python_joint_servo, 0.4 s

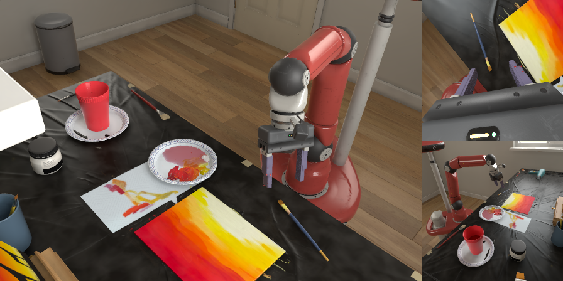R joints 61 1 29 86 13 79 125, 460 -193 846, 34 6 -94, 36 -93 7, 70. Torso joints 181. Camera 1085 -373 1445, -78 2 -63, -1 100 4
arm.servo_j([1.065, 0.011, 0.504, 1.496, 0.230, 1.376, 2.188])
arm.gripper.move(0.070)
torso.move(0.181)

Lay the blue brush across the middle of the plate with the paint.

arm.servo_j([1.076, 0.072, 0.688, 1.576, 0.173, 1.215, 2.247])
arm.gripper.move(0.062)
